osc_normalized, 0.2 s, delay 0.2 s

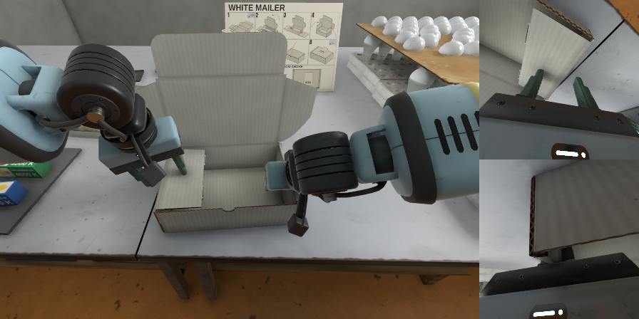R 565 -57 781, 56 10 -82, -17 99 0, 9. L 511 183 836, 26 -2 -97, -41 90 -13, 60. Base. Head 6 44. Camera 243 8 1149, 72 8 -69, 10 -99 0

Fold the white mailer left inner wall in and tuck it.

[0.000, 0.000, 0.000, 0.000, 0.000, 0.000, 1.00, 0.005, 0.052, -0.086, 0.199, -0.195, 0.012, -0.09, 0.000, 0.000, 0.000, 0.000, 0.000]
